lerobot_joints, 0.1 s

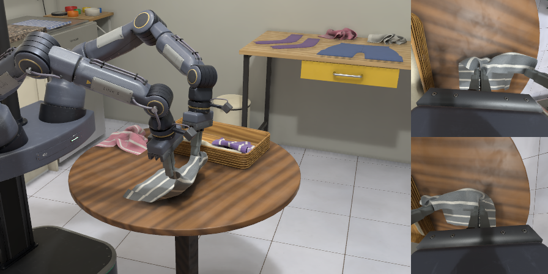R joints -6 61 11 57 -19 64 19, 624 -63 102, 0 21 -98, 0 -98 -21, 2. L joints 2 62 24 58 -31 67 23, 626 84 102, 0 -21 -98, 0 -98 21, 2. Torso joints 440. Camera 1275 -1134 731, -42 82 -39, 89 45 0
{"right_j1.pos": -5.7, "right_j2.pos": 61.2, "right_j3.pos": 10.5, "right_j4.pos": 57.5, "right_j5.pos": -19.2, "right_j6.pos": 64.2, "right_j7.pos": 19.5, "right_grip.pos": 2, "left_j1.pos": 2.4, "left_j2.pos": 61.8, "left_j3.pos": 23.9, "left_j4.pos": 58.0, "left_j5.pos": -31.5, "left_j6.pos": 66.9, "left_j7.pos": 23.1, "left_grip.pos": 2, "t1.pos": 439.5}

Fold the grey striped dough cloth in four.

{"right_j1.pos": -5.6, "right_j2.pos": 61.2, "right_j3.pos": 10.5, "right_j4.pos": 57.6, "right_j5.pos": -19.3, "right_j6.pos": 63.5, "right_j7.pos": 19.3, "right_grip.pos": 0, "left_j1.pos": 2.2, "left_j2.pos": 61.9, "left_j3.pos": 23.7, "left_j4.pos": 58.0, "left_j5.pos": -31.7, "left_j6.pos": 66.4, "left_j7.pos": 23.2, "left_grip.pos": 0, "t1.pos": 439.5}
